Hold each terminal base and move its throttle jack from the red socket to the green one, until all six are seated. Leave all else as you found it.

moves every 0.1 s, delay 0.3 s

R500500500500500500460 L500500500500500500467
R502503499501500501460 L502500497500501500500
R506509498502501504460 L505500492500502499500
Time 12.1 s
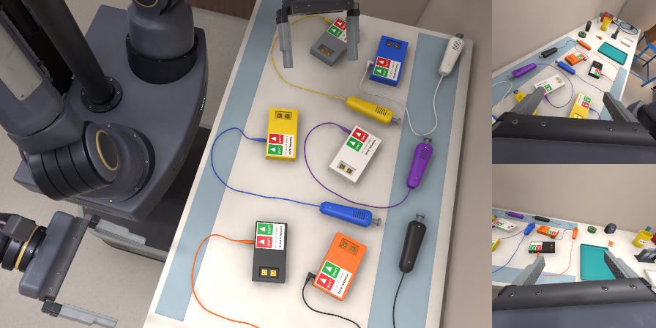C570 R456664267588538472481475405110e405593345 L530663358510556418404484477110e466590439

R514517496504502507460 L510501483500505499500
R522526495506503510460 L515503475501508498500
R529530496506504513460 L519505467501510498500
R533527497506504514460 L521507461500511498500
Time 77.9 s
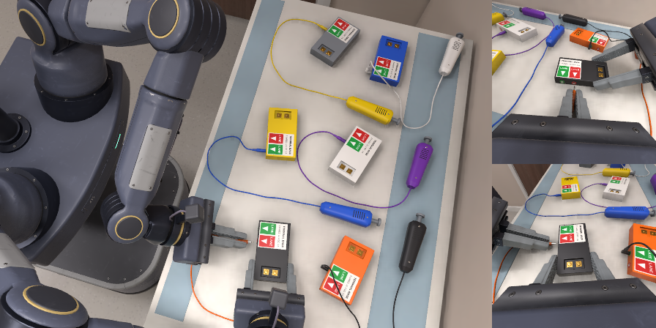C570 R509707278508562578600499490060e440628249 L496708290582558493492500400005e475632353

L502499517
L502499512
L501499505e503503504
R499499501500500501500
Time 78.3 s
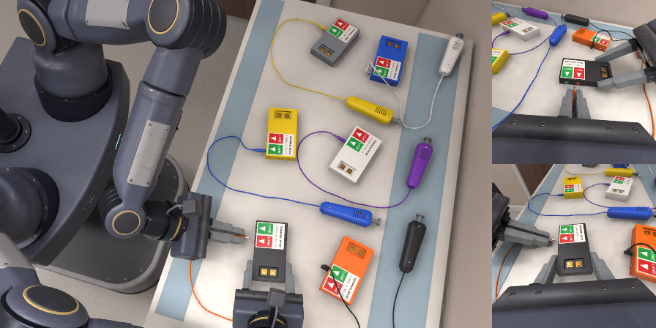C570 R508707278507562578600499492060e440628249 L496707294582558493492500400005e476630357

L500500501
hold
hold
L501499501
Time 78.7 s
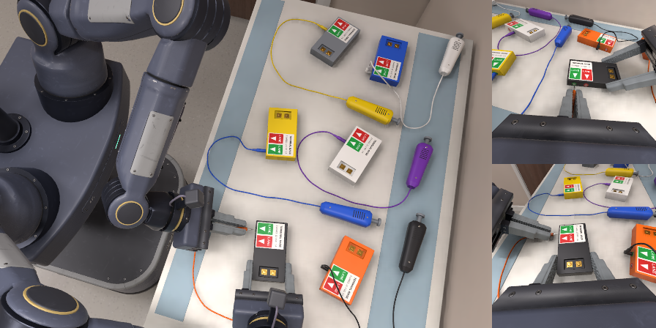C570 R508707278506562578600500492060e440628249 L496707296582558494492500400005e477631358

L503499501500501500500
R499499501500499500500 L505499501
R498499501 L505499501
R496499501500498500500 L507499501500500499500
R494499502500496501500 L508499500
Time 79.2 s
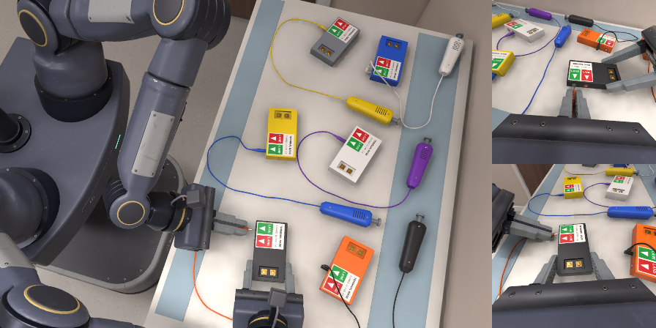C570 R508707278506562578600500492060e440628249 L497708295581558493491500400005e477630359

R493499502500495502500 L509499501
R492500502501494502500 L510499501
R491500503 L510499501499500498500
hold
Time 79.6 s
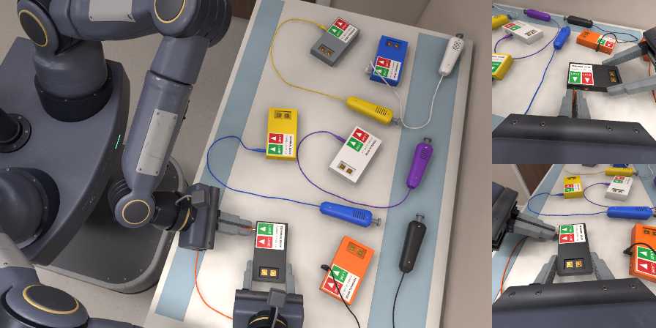C570 R508707278507563578600499492060e440628249 L499707295581558493491500400005e477630359

R494499503500496502500 L505499502
R497500503500498501500 L503499502500499499500
R499500503501499500500 L501499502
R500500502501500500500 L499499501
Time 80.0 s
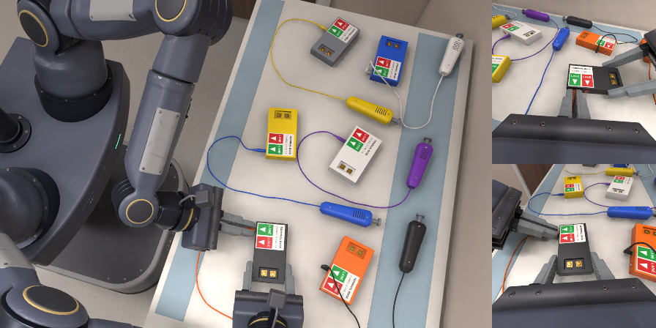C570 R508707278507563578600499492060e440628249 L500707295581558492490500400006e478630360

L498499501500500500500
R500499501
hold
hold
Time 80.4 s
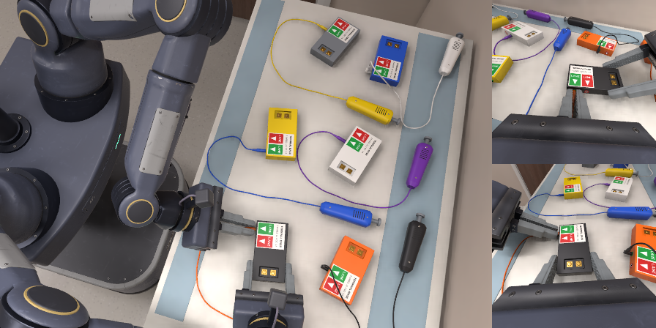C570 R508707278507562578600500492060e440628249 L500707295582557493491500400006e478630360

R500499501499501499518 L499499501500500500514
hold
R500499501500501500500
hold
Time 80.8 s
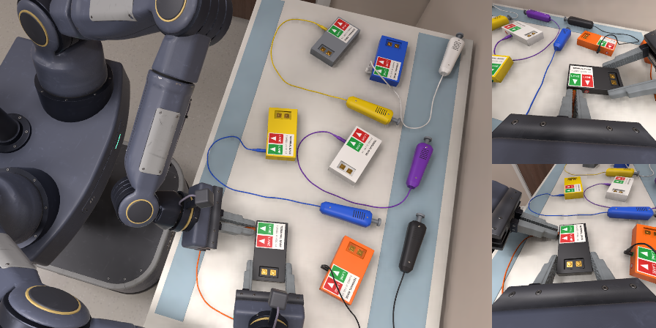C570 R508707278506562578600500492060e440628249 L500707295582557493491500400006e478630360

hold
hold
R499497500 L498498501
R499494499 L496494501
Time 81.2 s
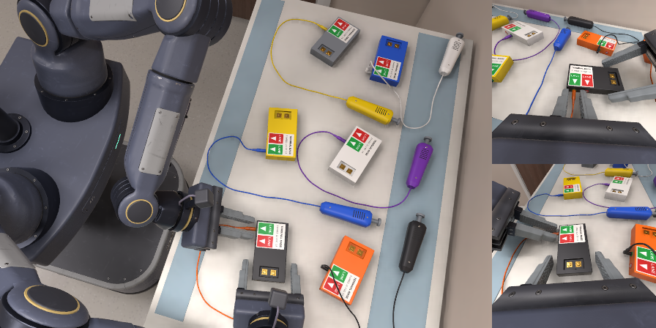C570 R508707278507562578600500491078e440628249 L500707295581558493491500400020e478630360

R499487498 L493487501
R499480497 L490480501
R499473494 L487473502
R498466490 L484466502
R498462487 L483461502
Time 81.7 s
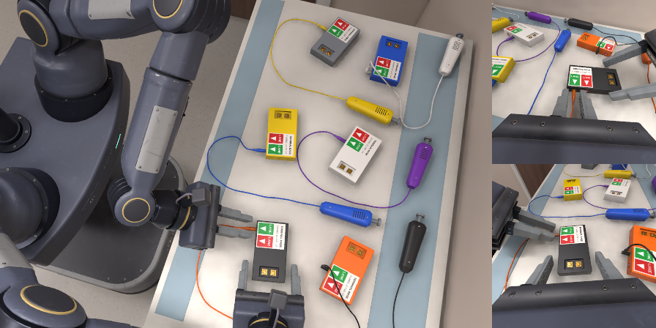C570 R508703278507562578600500491078e438626250 L498704296581558493491500400020e476627361

R498460486 L482459502
R498463487 L484463502e490483509
R498474491 L489473502
R499485495 L494485502
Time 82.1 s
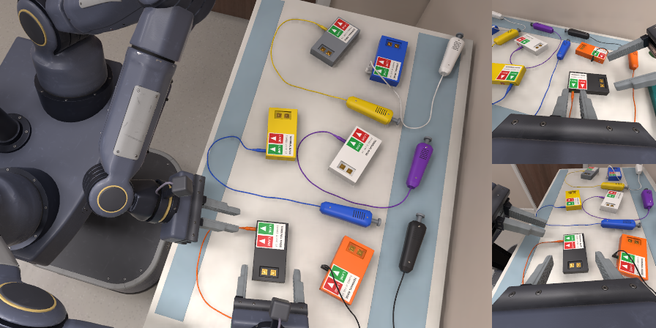C570 R508689272507562578600500491078e434621250 L492689296582557493491500400020e471618365

L497493501
R500498501
hold
hold
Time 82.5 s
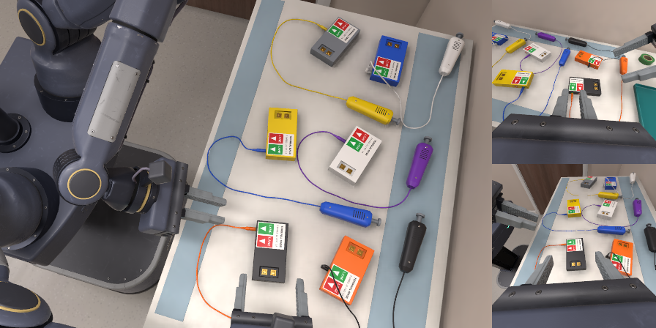C570 R507679269507562578600500491078e433619250 L487679296581558493491500400020e468614367

hold
hold
hold
hold
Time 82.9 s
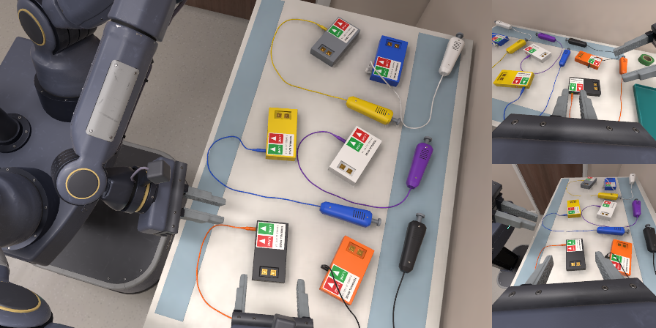C570 R508679269507562578600500491078e433619250 L488679296581558493491500400020e468614366

hold
R499499501
hold
hold
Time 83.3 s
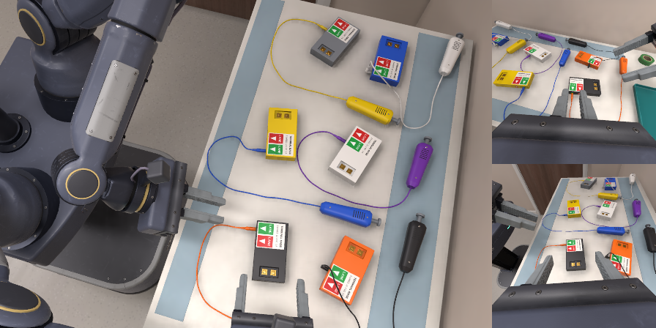C570 R508679269507562578600500491078e433619250 L487679296581558493491500400020e468614366

hold
hold
hold
hold
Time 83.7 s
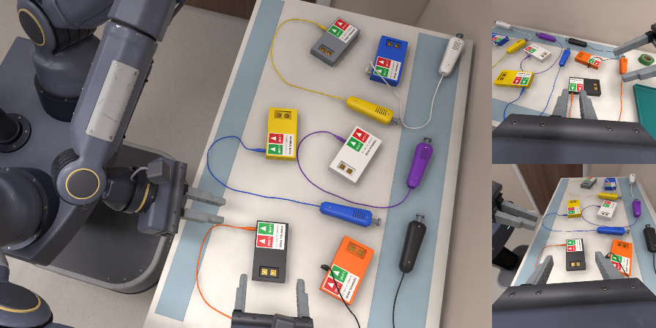C570 R508679269507562578600500491078e433619250 L487679296581558493491500400020e468614366

done
